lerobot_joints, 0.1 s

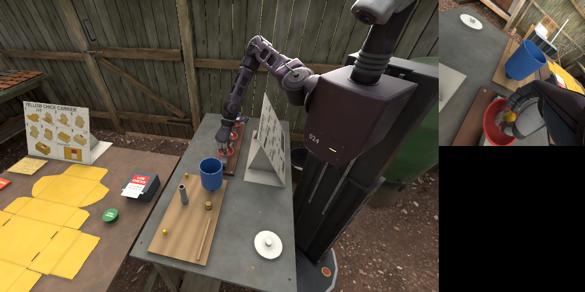R joints 58 111 -116 119 104 -9 -45, 197 -399 113, -11 -5 -99, 89 45 -12, 25, tips 13 20 105, 20 58 105, 4 57 105, -8 35 51, -18 33 47. Torso joints 731. Base. Camera 603 221 758, -39 -65 -65, -85 53 -3
{"j1.pos": 58.3, "j2.pos": 111.5, "j3.pos": -115.7, "j4.pos": 119.3, "j5.pos": 104.2, "j6.pos": -8.9, "j7.pos": -45.5, "grip.pos": 31, "thumb_x.pos": 13.4, "thumb_y.pos": 20.0, "thumb_z.pos": 104.6, "index_x.pos": 19.8, "index_y.pos": 58.1, "index_z.pos": 105.2, "middle_x.pos": 4.3, "middle_y.pos": 57.4, "middle_z.pos": 105.2, "ring_x.pos": -8.2, "ring_y.pos": 34.8, "ring_z.pos": 51.4, "little_x.pos": -17.7, "little_y.pos": 32.7, "little_z.pos": 47.2, "t1.pos": 730.6, "forward.pos": 0.0, "left.pos": 0.0, "turn_left.pos": 0.0}

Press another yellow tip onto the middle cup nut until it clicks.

{"j1.pos": 57.4, "j2.pos": 113.4, "j3.pos": -113.1, "j4.pos": 121.0, "j5.pos": 103.7, "j6.pos": -10.7, "j7.pos": -44.4, "grip.pos": 30, "thumb_x.pos": 13.2, "thumb_y.pos": 20.2, "thumb_z.pos": 104.6, "index_x.pos": 19.8, "index_y.pos": 57.8, "index_z.pos": 105.7, "middle_x.pos": 4.8, "middle_y.pos": 57.3, "middle_z.pos": 105.2, "ring_x.pos": -8.2, "ring_y.pos": 33.2, "ring_z.pos": 53.7, "little_x.pos": -17.5, "little_y.pos": 32.8, "little_z.pos": 47.9, "t1.pos": 730.7, "forward.pos": 0.0, "left.pos": 0.0, "turn_left.pos": 0.0}
